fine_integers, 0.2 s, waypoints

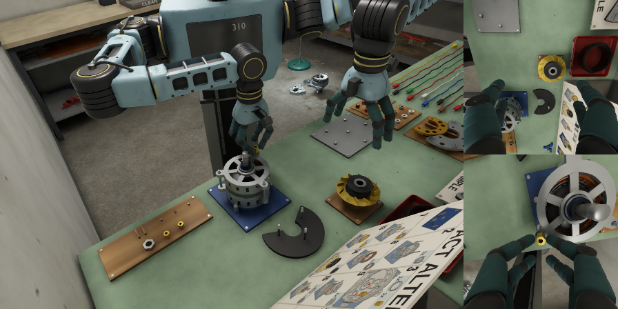R 310 30 123, 0 0 -100, 33 -94 0, 15, tips 19 -16 130, 19 16 130, -19 16 130, -19 -15 130. L 423 241 220, 0 0 -100, 87 49 0, 108, tips 19 62 132, 19 -62 131, -19 -62 131, -19 63 131. Base. Camera 917 -51 611, -76 3 -65, 11 99 -9
31025,3025,12252,-30952,-5270,23,1507,1901,-1557,13046,1857,1570,13017,-1857,1593,13005,-1857,-1544,13017,42286,24091,21982,-15874,-27073,-28,10832,1880,6203,13151,1857,-6249,13138,-1857,-6227,13106,-1857,6253,13106,0,0,0

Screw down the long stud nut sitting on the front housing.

31543,2171,12314,-28250,-13721,53,1063,1900,-1257,13136,1857,1325,13114,-1857,1340,13103,-1857,-1298,13115,42289,24091,21984,-15873,-27072,-31,10890,1880,6226,13144,1857,-6288,13125,-1857,-6279,13184,-1857,6294,13153,6,-16,-2
